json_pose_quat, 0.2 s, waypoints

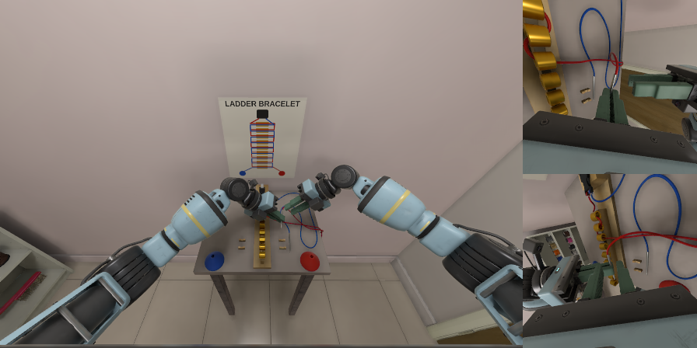R 528 -105 130, 0 70 -71, -1 -71 -70, 24. L 508 -67 104, 0 -71 -70, -21 -69 70, 3. Base. Head 0 40. Camera 137 0 621, 77 0 -64, 0 -100 0
{"right": {"position": [0.528, -0.105, 0.130], "rotation": [0.381, -0.925, 0.003, 0.000], "gripper": 0.024}, "left": {"position": [0.508, -0.067, 0.104], "rotation": [0.384, 0.917, -0.099, 0.039], "gripper": 0.003}, "base": [0.000, 0.000, 0.000], "head": [0.000, 0.699]}

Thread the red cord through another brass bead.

{"right": {"position": [0.530, -0.095, 0.122], "rotation": [0.380, -0.925, 0.004, -0.001]}, "left": {"position": [0.508, -0.066, 0.105], "rotation": [0.358, 0.856, -0.347, 0.139], "gripper": 0.000}}
